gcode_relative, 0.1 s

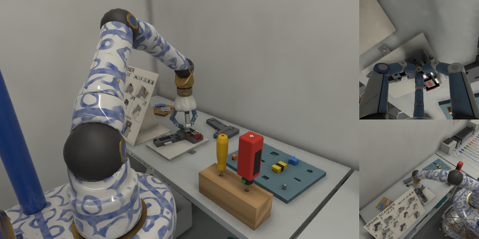R 517 278 842, -1 1 -100, 51 -86 -2, 14, tips 0 -16 133, 13 7 133, -12 7 133. Base. Camera -70 -424 1303, 57 71 -42, 77 -64 -5

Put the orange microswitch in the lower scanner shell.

G91 G1 X0.0 Y0.0 Z0.0 A0.0 B0.0 C0.0 S23.1
